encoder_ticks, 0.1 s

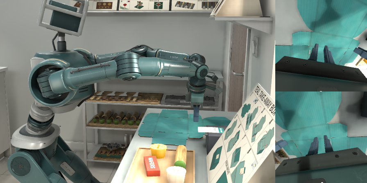R joints 107 17 -115 58 -54 73 -142, 600 -94 69, 2 25 -97, -9 -96 -25, 20. L joints 102 12 -109 45 -56 80 -157, 616 83 70, -2 -27 -96, -9 -96 27, 20. Torso joints 300. Base. Camera 447 -1511 476, -6 98 -21, 100 6 0
3260,2244,738,2705,1429,2879,432,20,3204,2182,809,2555,1410,2963,266,20,300,0,0,2048

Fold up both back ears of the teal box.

3218,2270,767,2730,1455,2801,412,20,3157,2198,850,2560,1444,2918,244,20,300,0,0,2048
